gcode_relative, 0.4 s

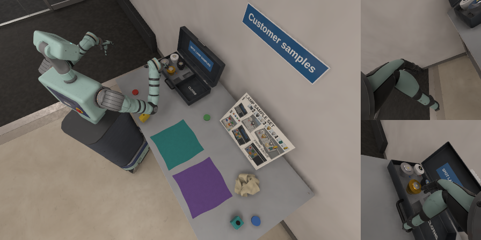R 501 -250 161, 0 0 -100, 100 -1 0, 81, tips 13 -10 103, 18 89 104, 3 90 105. L 481 236 180, 0 1 -100, -100 0 0, 81, tips 13 11 103, 18 -89 104, 3 -89 105. Base. Camera -224 -816 1207, 37 22 -90, 48 -88 -2

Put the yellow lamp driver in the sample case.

T1 G91 G1 X1.4 Y0.1 Z-1.1 A0.0 B0.2 C0.0 S80.6
T2 G91 G1 X1.6 Y0.0 Z-0.8
M100 (base) -42.4 2.2 -1.7
